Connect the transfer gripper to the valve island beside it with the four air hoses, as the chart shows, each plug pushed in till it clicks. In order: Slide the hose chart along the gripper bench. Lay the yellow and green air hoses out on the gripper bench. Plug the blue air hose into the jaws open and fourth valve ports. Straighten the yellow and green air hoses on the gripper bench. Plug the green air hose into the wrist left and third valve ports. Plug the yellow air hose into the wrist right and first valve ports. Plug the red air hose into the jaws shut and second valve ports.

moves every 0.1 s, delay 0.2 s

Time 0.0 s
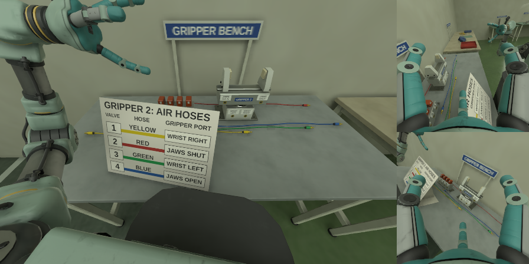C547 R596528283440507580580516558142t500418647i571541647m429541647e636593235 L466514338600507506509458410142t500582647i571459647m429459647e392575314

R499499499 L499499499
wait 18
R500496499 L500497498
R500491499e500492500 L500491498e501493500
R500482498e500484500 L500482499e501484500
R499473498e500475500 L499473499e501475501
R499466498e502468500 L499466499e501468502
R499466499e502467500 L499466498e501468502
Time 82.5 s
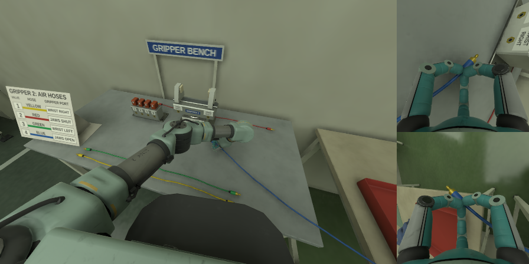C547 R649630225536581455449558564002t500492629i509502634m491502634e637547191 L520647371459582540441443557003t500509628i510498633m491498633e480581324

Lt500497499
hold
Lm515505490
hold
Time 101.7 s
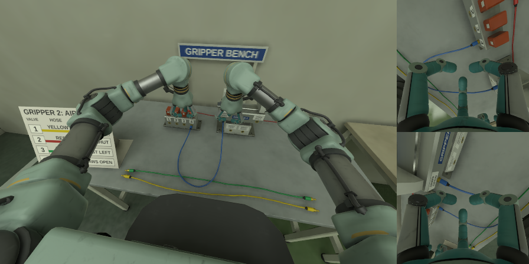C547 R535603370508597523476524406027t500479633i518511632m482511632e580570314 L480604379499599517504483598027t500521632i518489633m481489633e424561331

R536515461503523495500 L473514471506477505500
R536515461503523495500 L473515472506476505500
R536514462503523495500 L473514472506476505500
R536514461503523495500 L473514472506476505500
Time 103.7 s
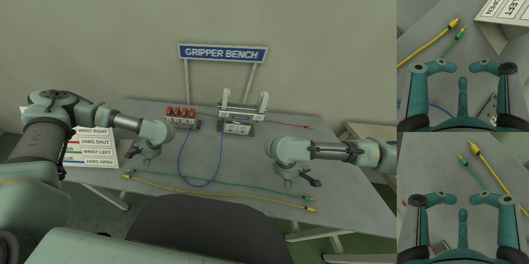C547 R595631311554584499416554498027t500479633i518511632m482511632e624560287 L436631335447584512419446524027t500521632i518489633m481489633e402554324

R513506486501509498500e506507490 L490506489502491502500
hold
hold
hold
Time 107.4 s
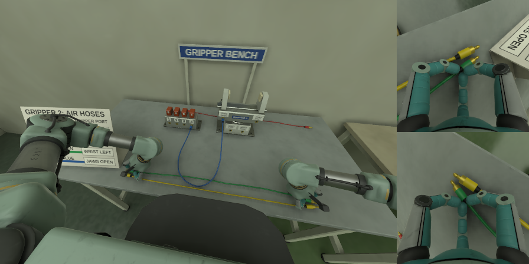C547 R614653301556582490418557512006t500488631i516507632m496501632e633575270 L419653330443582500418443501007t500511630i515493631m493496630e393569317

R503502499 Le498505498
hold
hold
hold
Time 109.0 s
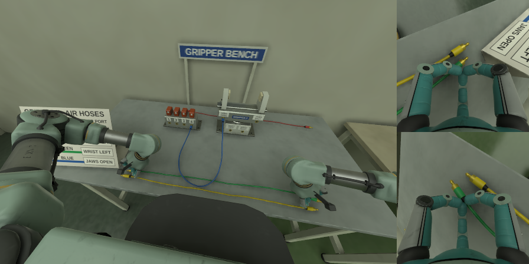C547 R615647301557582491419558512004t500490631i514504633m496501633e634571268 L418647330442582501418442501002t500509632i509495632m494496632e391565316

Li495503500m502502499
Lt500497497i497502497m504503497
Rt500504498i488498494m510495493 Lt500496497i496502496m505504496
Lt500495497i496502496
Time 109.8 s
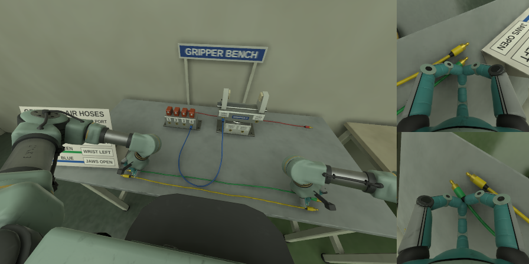C547 R615647301557582491419558512003t500490631i514504633m496501634e634571269 L418647330442582501418442501000t500507634i508496633m495495634e392565315

hold
R500499503 L502498499
R501500507 L504497499t500499498i499501498m502502497
R502501514 L508497499t500507499i505497499m494498498
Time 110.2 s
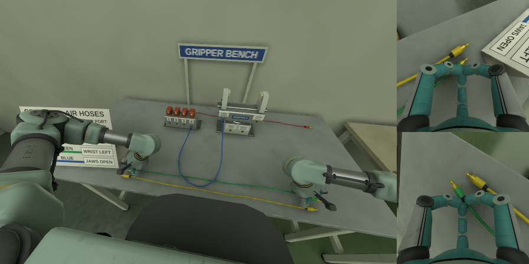C547 R615647300557582491419558512003t500490631i514504633m496501634e634571269 L418647330442582501418442501000t500507634i508496633m495495634e391565315

R503503519 L511497499t500514501i510494500m488494499
R504504520 L513496499t500514500i510494500m487493500
R503506519500500501500 L512496499500499499500
R503508513 L508496499m495498500
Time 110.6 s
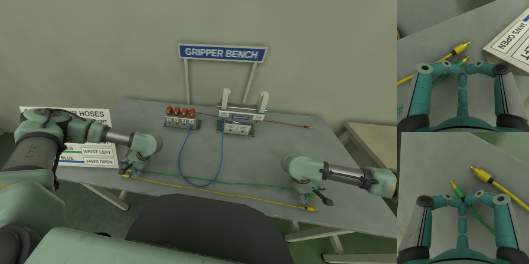C547 R615648305557582491419558512003t500490631i514504633m496501634e633571270 L420646330442582501418442501014t500516634i513493632m488493632e393564317

R501510508 L505497499t500501499
R500510502
R500509500 L501498499
hold
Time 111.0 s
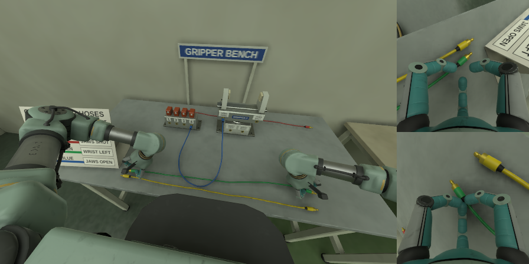C547 R616651309556582491419557512003t500490631i514504633m496501634e632573272 L423645330443582501418443501027t500522633i518490632m481489632e395564318

hold
R499500499
hold
hold
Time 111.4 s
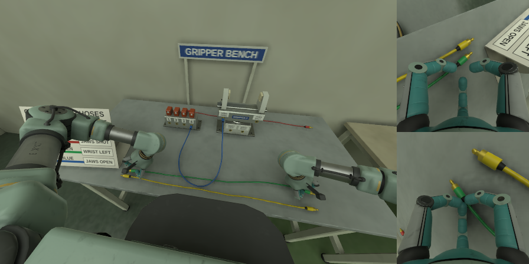C547 R616653310556582491419557512003t500490631i514504633m496501634e631574272 L423645330443582500418443501027t500522632i518490632m481489632e395563319

Rm511495491
hold
Rt500501499i492499495m505498494 L498503499500501500500
Rt500494501i499503498m494505498 L497507498
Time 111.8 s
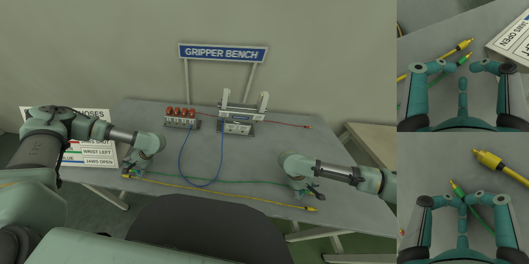C547 R616653310556582491419557512003t500490631i514504633m496501634e631575272 L423645330443582500418443501027t500522632i518490632m481489632e395563319

R500498499t500489502i504506499m486509499 L494513498500502501500
Rt500488503i505507500m485510500 L493515499
R500496499t500492501 L494514502
R500495499t500498500m495503501 L495510505500501500500
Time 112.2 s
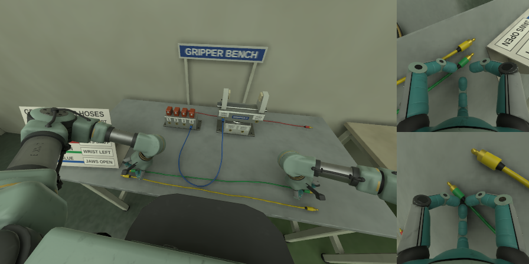C547 R616653310556582491419557512015t500483632i515507632m489506632e631575272 L422648330443582501418443502027t500522632i518490632m481489632e395565318

R500495499m499501500 L498505511
R500494499 L499502515
R499494500 L500500517
R498494500 L500499517500501500500
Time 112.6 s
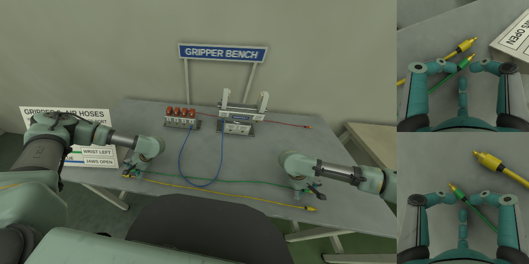C547 R616652310556582491419557512028t500478633i519511633m481511633e631574272 L421652332442582501418442503027t500522632i519490632m481489632e395568317

R496494500 L500498511500503500500
R493493500 L500498505500506500500i499499500
R491493500 L500498498501507500500
R491494500 L499498495501507500500
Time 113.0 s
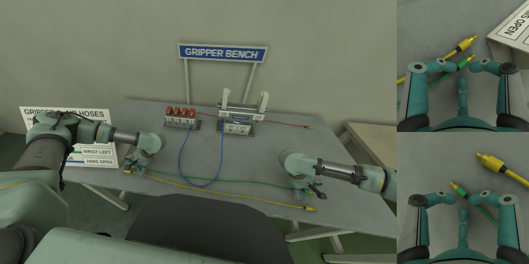C547 R616650310556582491419557512027t500478633i519511633m481511633e631573273 L421652337443582502418443504027t500522632i519490633m481489632e396568318

R493495500 L499498495
hold
hold
hold
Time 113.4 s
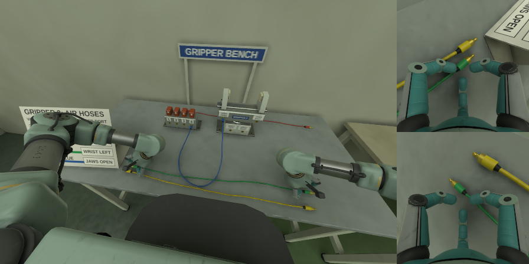C547 R613649310556582491419557512027t500478633i519511633m481511633e631572274 L421651336443582506419443509027t500522632i518489632m481489632e395568317

hold
hold
hold
hold
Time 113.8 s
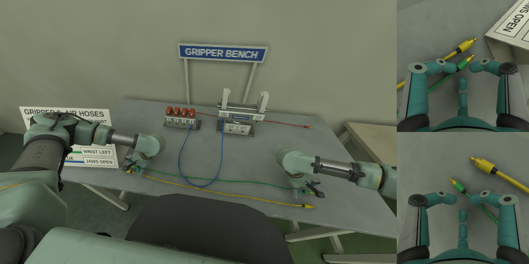C547 R613649310556582491419557512027t500478633i519511633m481511633e630572275 L421651336443582507419442510027t500522632i518489632m481489632e395568317

hold
hold
hold
hold
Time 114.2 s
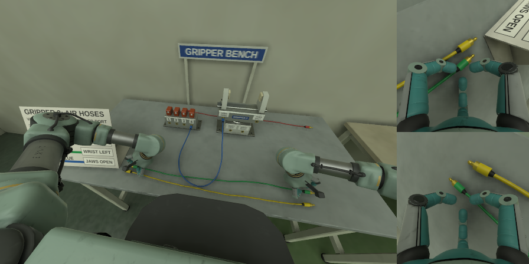C547 R613649310556582491419557512027t500478633i519511633m481511633e630572275 L421651336443582507419442510027t500522632i518489632m481489632e395568317

hold
hold
hold
L500494499
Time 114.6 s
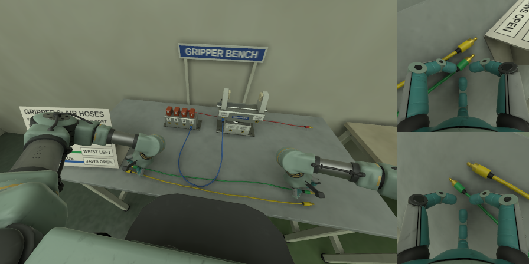C547 R613649310556582491419557512027t500478633i519511633m481511633e630572275 L421651336443582507419442510027t500522632i518489632m481489632e395568317

L500489499t500504500i504498500m496498500
L502483502t500511502i512494503m489494503
L503481504500499500500t500514506i513493506m487493506
L505482506
L505486506
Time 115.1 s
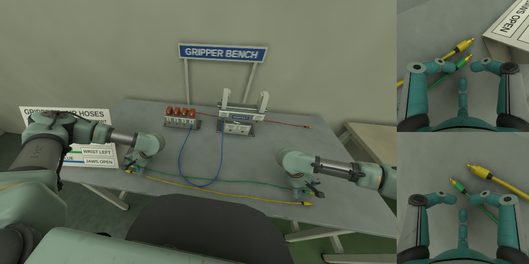C547 R613649310556582491419557512027t500478633i519511633m481511633e630572275 L421649336443582507419443509035t500526633i521487633m478487633e395567317

L503491504i502499501
hold
hold
L500499499
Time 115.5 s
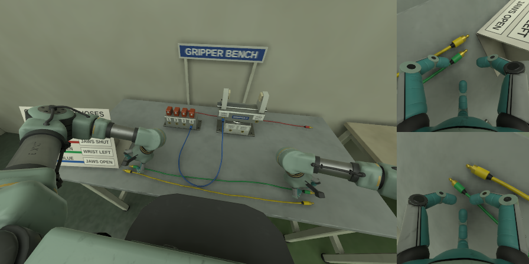C547 R613649310556582491419557512027t500478633i519511633m481511633e630572275 L422644338443582506419443509057t500536638i531482638m468482638e396563319

L500499499
hold
hold
L497502500499501495500
L495505500499501490500
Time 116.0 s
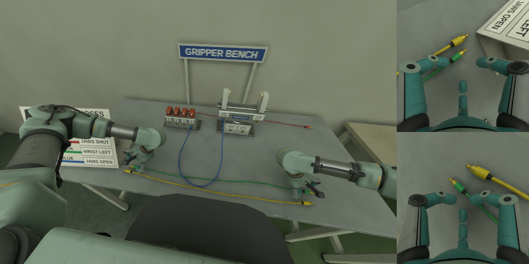C547 R613649310556582491419557512027t500478633i519511633m481511633e630572275 L422644339443582506419442509057t500536639i532482638m468482638e396563319

L491509501498501485500
L490511501498502482500
L491512502498502486500
L494511502499501491500
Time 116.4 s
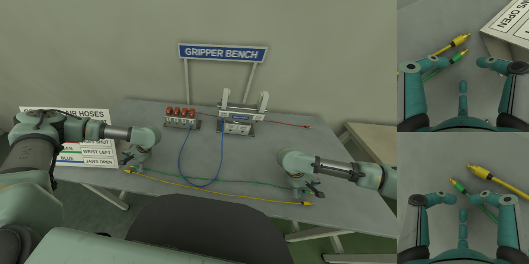C547 R613649310556582491419557512027t500478633i519511633m481511633e630572275 L421646339452587505413451510057t500536639i532482638m468482638e391564315

R500499499 L498508506
L501505509
L503501513
L503500515
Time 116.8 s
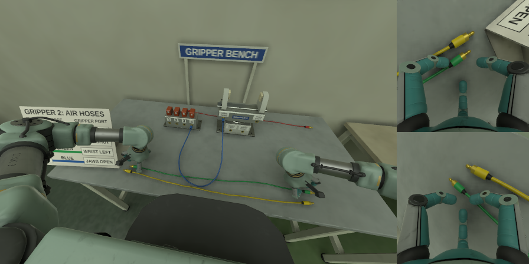C547 R613649310556582491419557512027t500478633i519511633m481511633e631572275 L420650340461592504409461512057t500536639i532482638m468482638e385567309

L503499516
L502498516
L502492511
L502487505501501501500t500498498i497502495m504502495
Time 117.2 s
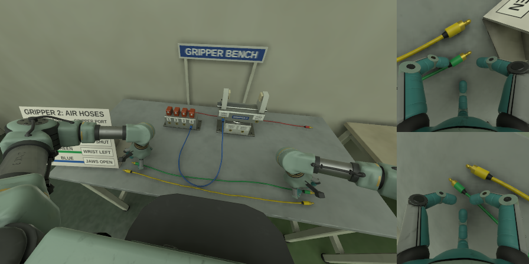C547 R613649310556582491419557512027t500478633i519511633m481511633e630572275 L421651345461592504409461512057t500536639i532482638m468482638e387568311

L505486497502502504500t500488494i490506494m510506494
L509490491502503508500i490506495m510505495
L512495486502504511500i491505498m509505498
L514498485502504513500
